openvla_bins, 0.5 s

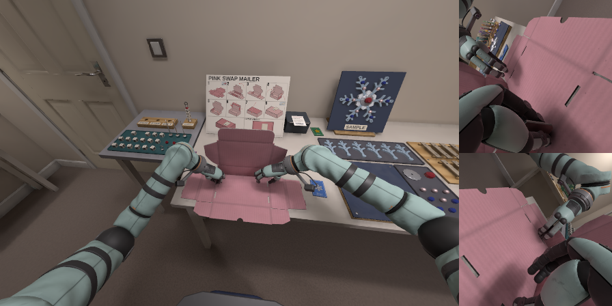R 136 108 589, -12 56 82, -99 -15 -4, 31, tips 13 18 105, 17 62 105, 3 60 105. L -52 114 621, 5 51 86, -99 -6 10, 0, tips 12 -32 105, 18 -43 104, 3 -43 105. Base. Camera 534, -2 -71 -71

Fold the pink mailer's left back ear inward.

164 127 132 113 91 154 44 128 134 128 128 121 128 128 122 128 128 128 128 128 128 128 0 128 128 128 128 128 128 128 128 128 128 128 128
